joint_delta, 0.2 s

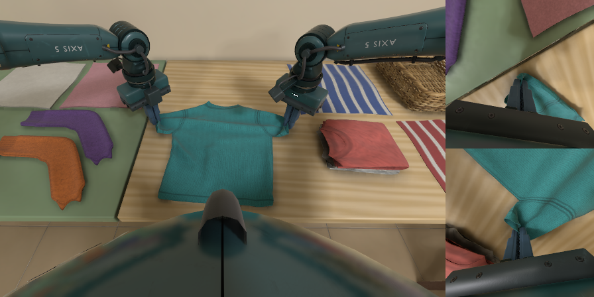R joints 106 32 -124 88 -74 66 91, 511 -181 23, 0 0 -100, 67 74 0, 3. L joints 98 33 -112 83 -81 74 -87, 527 188 23, 0 2 -100, 72 -70 -1, 3. Torso joints 307. Base. Head 0 52. Camera 104 0 428, 62 0 -79, 0 -100 0

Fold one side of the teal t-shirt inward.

R501506498506497498500514 L500500500500500501500497 E501500
